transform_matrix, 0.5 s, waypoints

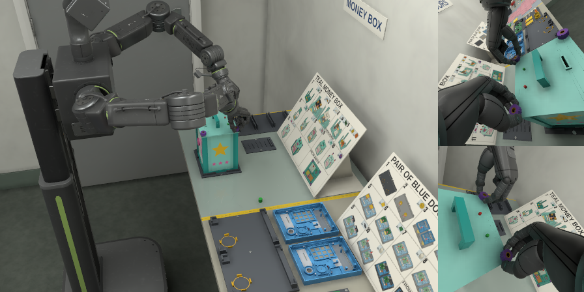R 531 -75 186, -1 -1 -100, 82 58 -1, 12, tips 11 28 104, 20 53 105, 5 51 104, -8 34 52, -17 33 47. L 530 67 188, 0 2 -100, -48 88 2, 13, tips 13 -27 104, 20 -52 106, 5 -51 106, -8 -34 52, -17 -34 47. Base. Camera 198 -1426 1092, 16 80 -58, 98 -21 -2
right matrix: -0.578 0.816 -0.009 0.531 0.816 0.578 -0.011 -0.075 -0.004 -0.014 -1.000 0.186; gripper: 0.012; thumb: 0.011 0.028 0.104; index: 0.020 0.053 0.105; middle: 0.005 0.051 0.104; ring: -0.008 0.034 0.052; little: -0.017 0.033 0.047
left matrix: -0.875 -0.483 0.003 0.530 -0.483 0.875 0.023 0.067 -0.014 0.019 -1.000 0.188; gripper: 0.013; thumb: 0.013 -0.027 0.104; index: 0.020 -0.052 0.106; middle: 0.005 -0.051 0.106; ring: -0.008 -0.034 0.052; little: -0.017 -0.034 0.047
base: 0.000 0.000 0.000

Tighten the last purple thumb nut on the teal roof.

right matrix: 0.105 0.994 0.001 0.533 0.994 -0.105 -0.002 -0.073 -0.002 0.001 -1.000 0.188; gripper: 0.000; thumb: 0.014 0.040 0.100; index: 0.019 0.044 0.103; middle: 0.005 0.046 0.102; ring: -0.008 0.034 0.049; little: -0.018 0.033 0.044
left matrix: -0.978 0.207 0.005 0.530 0.207 0.978 0.002 0.066 -0.004 0.003 -1.000 0.189; gripper: 0.000; thumb: 0.013 -0.039 0.100; index: 0.019 -0.044 0.103; middle: 0.005 -0.043 0.102; ring: -0.008 -0.034 0.050; little: -0.017 -0.034 0.044
